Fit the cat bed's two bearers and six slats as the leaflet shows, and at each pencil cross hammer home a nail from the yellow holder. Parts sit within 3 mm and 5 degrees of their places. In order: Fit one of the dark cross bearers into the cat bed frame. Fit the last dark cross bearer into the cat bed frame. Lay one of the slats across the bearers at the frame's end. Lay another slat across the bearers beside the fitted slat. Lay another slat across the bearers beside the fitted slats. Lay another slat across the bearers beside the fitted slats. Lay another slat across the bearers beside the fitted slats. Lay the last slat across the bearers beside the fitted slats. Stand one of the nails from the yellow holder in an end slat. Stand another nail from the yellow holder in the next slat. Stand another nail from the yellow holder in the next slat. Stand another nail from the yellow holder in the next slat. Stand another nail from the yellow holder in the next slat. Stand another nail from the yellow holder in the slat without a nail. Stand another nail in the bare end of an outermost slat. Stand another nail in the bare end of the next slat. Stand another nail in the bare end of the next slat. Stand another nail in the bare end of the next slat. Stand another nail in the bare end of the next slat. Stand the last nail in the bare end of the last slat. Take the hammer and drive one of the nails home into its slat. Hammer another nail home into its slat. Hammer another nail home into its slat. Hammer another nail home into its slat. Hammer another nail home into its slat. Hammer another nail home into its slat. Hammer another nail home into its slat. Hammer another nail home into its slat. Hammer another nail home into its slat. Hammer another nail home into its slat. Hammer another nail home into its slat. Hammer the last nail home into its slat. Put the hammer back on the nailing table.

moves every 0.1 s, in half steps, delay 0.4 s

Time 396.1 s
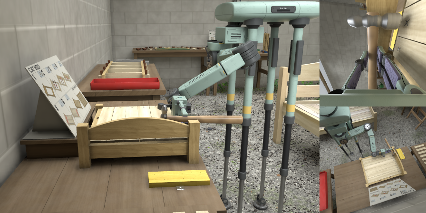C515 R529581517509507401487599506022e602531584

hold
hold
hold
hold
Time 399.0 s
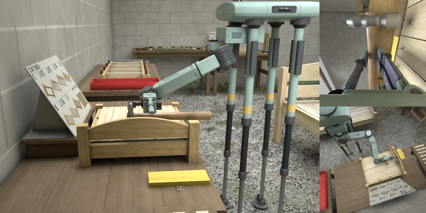C515 R494581515508506401499600506023e571537582

R486440496501498504500
R533628536507500455500
R513570510501502482500
R468378471493500541500
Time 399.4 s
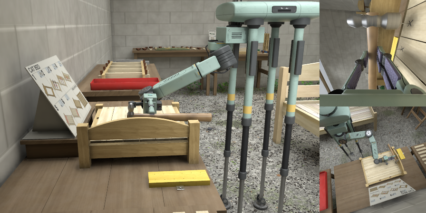C515 R494581515507505400490599505023e572539582

R493446493502498514500
R537632532507500459500
R511566510501502484500
R466374470493500541500
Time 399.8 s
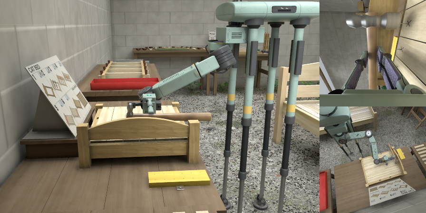C515 R494581515508505400495600505023e571539582

R491444493502498514500
R535628532506500460500
R512574512501502482500
R468380471494500540500
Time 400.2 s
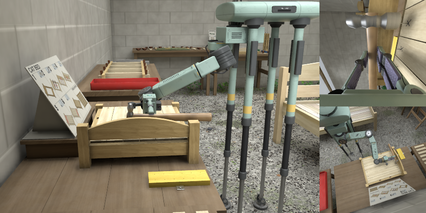C515 R494581515508505400495600505023e571539582

R491444491502498514500
R537630532506500460500
R512574512501502484500
R466376470493500541500
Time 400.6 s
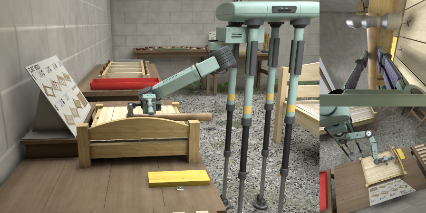C515 R494582516508505400495600504023e571539582

R491444491502498514500
R535632532507500459500e497536495
R512572512501502484500e498514498
R468378473494500540500
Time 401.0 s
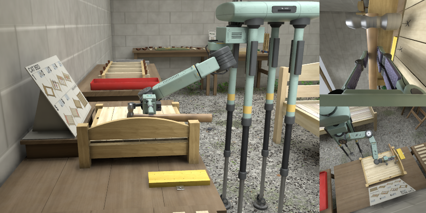C515 R494582516508505400495600505023e571540582

R493446493502498512500
R535630532507500459500
R513574510501502484500
R468380471493500541500
